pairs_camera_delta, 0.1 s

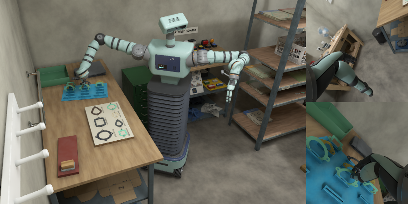R -556 -146 2144, -3 77 64, -17 -64 75, 0, tips 13 33 105, 18 46 105, 4 45 105. L 487 -31 1714, -1 84 55, 28 -52 81, 81, tips 13 10 103, 18 -89 104, 3 -89 105. Base. Camera 1126, 1 -84 -54

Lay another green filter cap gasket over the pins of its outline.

R: position x=+0 y=-2 z=-1 thumb thumb_x=+0 thumb_y=+1 thumb_z=+0 index index_x=+0 index_y=-3 index_z=+0 middle middle_x=+0 middle_y=-2 middle_z=-1 | L: position x=+0 y=+0 z=+0 rotation rx=+0.0 ry=+0.0 rz=+0.0 | base forward=+0 left=+0 turn_left=+0.0
